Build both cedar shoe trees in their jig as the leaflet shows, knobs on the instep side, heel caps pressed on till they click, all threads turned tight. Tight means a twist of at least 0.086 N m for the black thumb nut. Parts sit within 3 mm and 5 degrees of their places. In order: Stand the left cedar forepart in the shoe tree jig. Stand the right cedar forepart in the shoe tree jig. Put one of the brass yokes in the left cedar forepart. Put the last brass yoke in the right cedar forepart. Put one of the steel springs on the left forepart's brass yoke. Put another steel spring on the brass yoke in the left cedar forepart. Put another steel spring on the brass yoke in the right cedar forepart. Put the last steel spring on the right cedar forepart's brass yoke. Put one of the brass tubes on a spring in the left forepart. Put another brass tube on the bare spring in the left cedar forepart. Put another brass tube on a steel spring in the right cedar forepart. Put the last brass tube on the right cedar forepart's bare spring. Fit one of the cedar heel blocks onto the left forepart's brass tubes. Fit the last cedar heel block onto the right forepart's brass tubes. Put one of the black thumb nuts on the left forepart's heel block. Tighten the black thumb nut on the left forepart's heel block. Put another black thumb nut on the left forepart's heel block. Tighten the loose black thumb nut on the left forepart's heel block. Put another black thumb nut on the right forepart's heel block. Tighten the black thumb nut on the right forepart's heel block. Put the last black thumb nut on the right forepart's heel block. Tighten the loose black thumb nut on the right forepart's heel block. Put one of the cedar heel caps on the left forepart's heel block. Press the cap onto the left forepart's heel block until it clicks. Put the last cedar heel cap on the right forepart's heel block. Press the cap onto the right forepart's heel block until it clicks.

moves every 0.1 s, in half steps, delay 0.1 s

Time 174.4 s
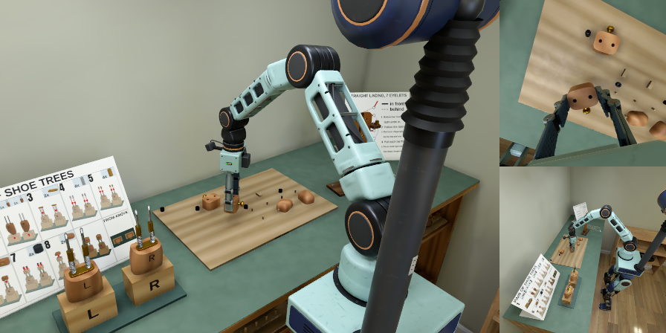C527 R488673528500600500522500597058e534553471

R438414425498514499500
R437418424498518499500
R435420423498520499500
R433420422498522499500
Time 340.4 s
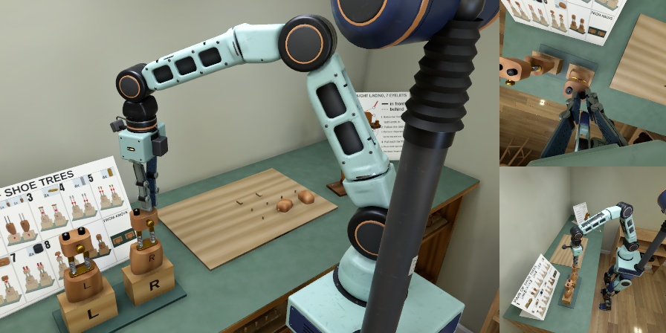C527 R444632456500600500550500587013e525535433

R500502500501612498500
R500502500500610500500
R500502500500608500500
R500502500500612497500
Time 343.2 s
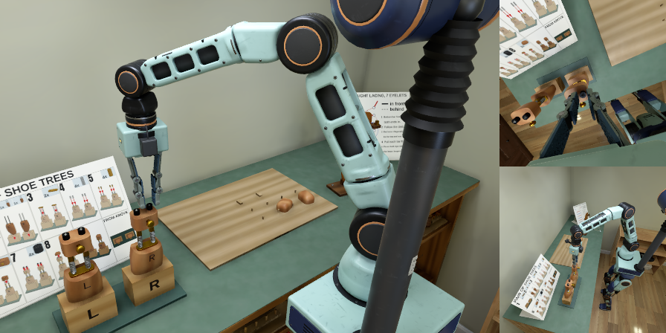C527 R444630456499600500581501559021e525535431

R500500500500388500500
R500500500500388500500
R500500500502388501500
R500500500500388503500
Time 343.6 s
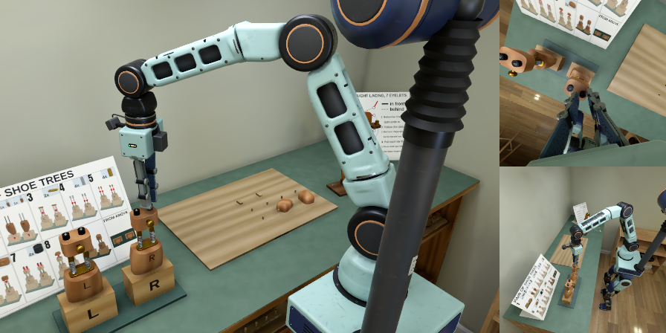C527 R444630456500600500498500600021e527535435

R500500500500390500500
R500502500500388500500
R500506500500386500500
R500508500500388500500
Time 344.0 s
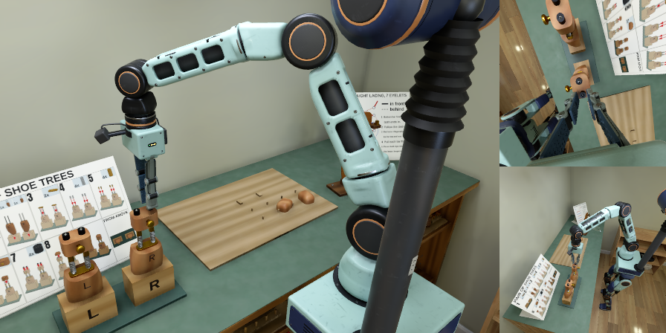C527 R444630456500600500423500564021e528536440

R500510500500396500491
R500506500499436502500
R500502500500478500500
hold
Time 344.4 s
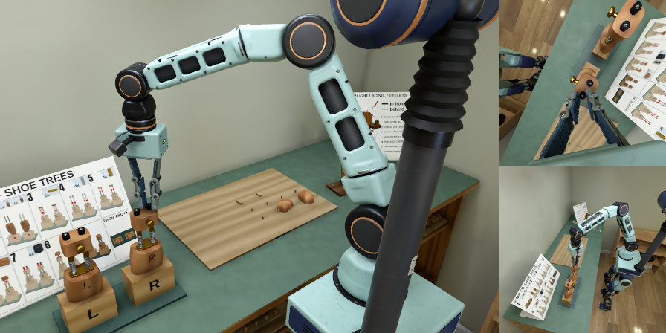C527 R444631456500600500400500509014e528537443

hold
R500500500499500502497
R500500500499500502497
R500500500500500500497
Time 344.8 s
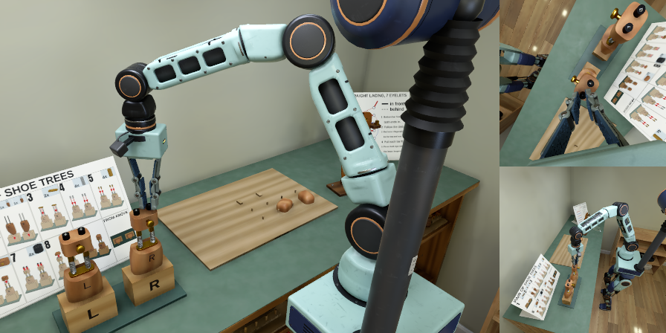C527 R444631456500600500400500508014e528537443

R501500498500500500497
hold
R500500500
R500500500501508498500
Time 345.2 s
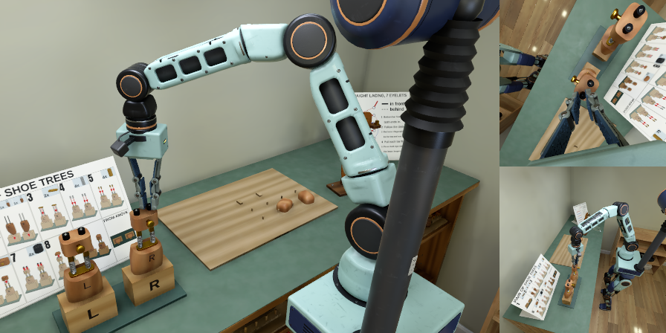C527 R444631456500600500400500508014e528537443

R500500500501548498500
R500500500500590500500
R500500500500608500500
R500500500500612500500
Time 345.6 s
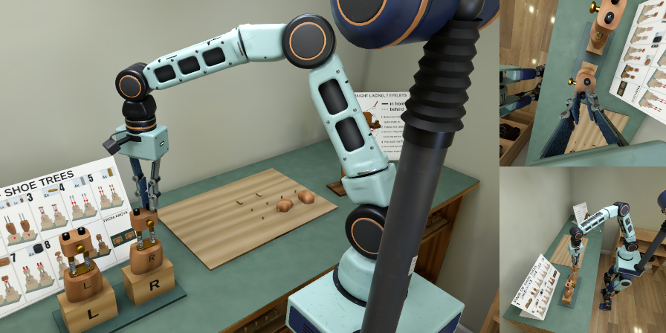C527 R444631456500600500414500551014e527536439

R500500500498614499500
R500500500498612499500
R500500500501614498500
R500500500501612498500
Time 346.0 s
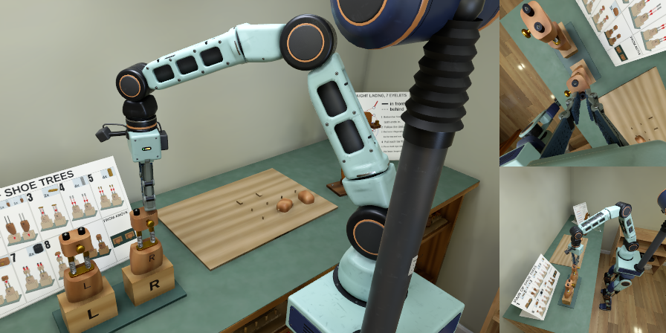C527 R444631456500600499473500596014e526536436

R500500500500614500500
R500500500500614500500
R500500500500612500500
R500500500498612499500
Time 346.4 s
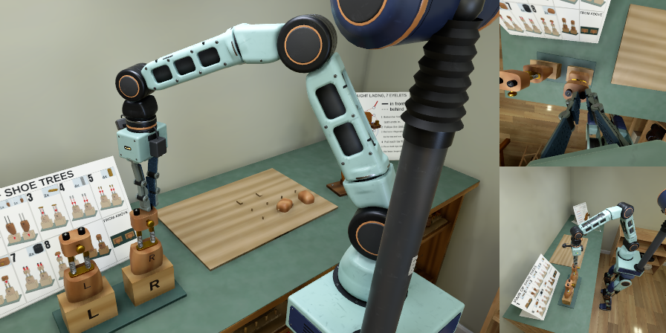C527 R444631456500600500564500577014e525535431

R500500500498612499500
R499500502501612498500
R500500500501612498500
R500500500500612500497
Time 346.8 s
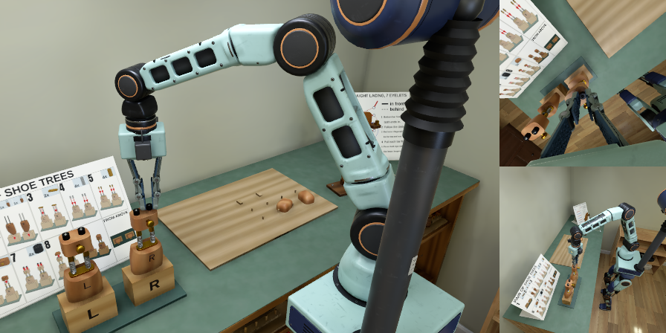C527 R444631456500600500600500503014e523535427

R500502500500612500500
R500502500500614500500
R500502500500612500500
R500502500498614499500
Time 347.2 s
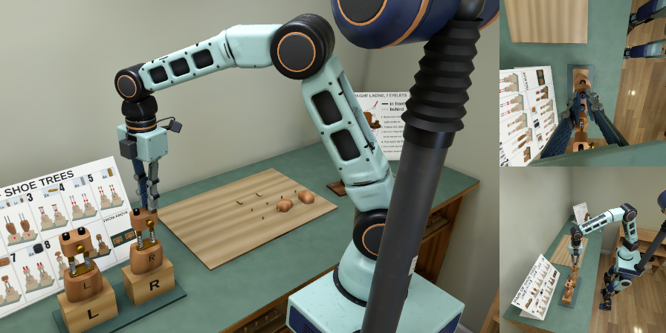C527 R444631456500600500575500434014e522535425

R500502500500612497500
R500502500501604498506
R500500500500564500500
R500500500500524500500
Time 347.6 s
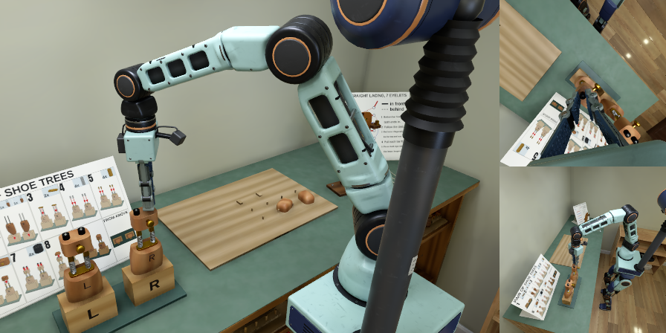C527 R444632456500600500496500400018e521536421

hold
R500500500500492500500
R500492500500452500500
R500486500500410500500
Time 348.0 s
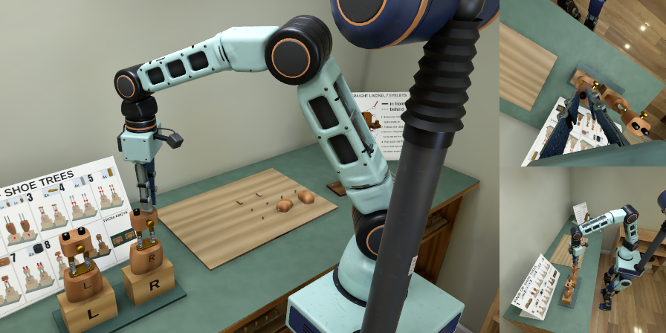C527 R444632456500600500498500400020e521536421

R500490500502390501500
R500496500500388503500
R500500500499386502500
R500500500500388500500
